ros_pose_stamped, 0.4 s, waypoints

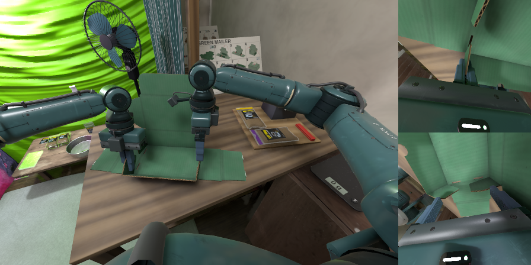R 432 -111 93, -12 5 -99, 94 -32 -13, 110. L 438 117 48, -28 9 -96, -33 -94 1, 2. Base. Head -14 41. Camera 110 -21 434, 73 -19 -66, -25 -97 0
right_pose: {position: {x: 0.4321, y: -0.1105, z: 0.0928}, orientation: {x: -0.813, y: -0.579, z: 0.037, w: 0.055}}
right_gripper: {position: 0.1097}
left_pose: {position: {x: 0.4378, y: 0.1169, z: 0.0475}, orientation: {x: -0.975, y: 0.165, z: 0.146, w: 0.021}}
left_gripper: {position: 0.0024}
base: {forward: 0.0000, left: 0.0000, turn_left: 0.000}
head: {pan: -0.251, tilt: 0.722}

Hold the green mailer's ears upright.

right_pose: {position: {x: 0.4304, y: -0.1108, z: 0.0842}, orientation: {x: -0.810, y: -0.581, z: 0.050, w: 0.065}}
right_gripper: {position: 0.1100}
left_pose: {position: {x: 0.4503, y: 0.1132, z: 0.0435}, orientation: {x: -0.940, y: 0.158, z: 0.298, w: 0.048}}
left_gripper: {position: 0.0001}
base: {forward: 0.0000, left: 0.0001, turn_left: 0.000}
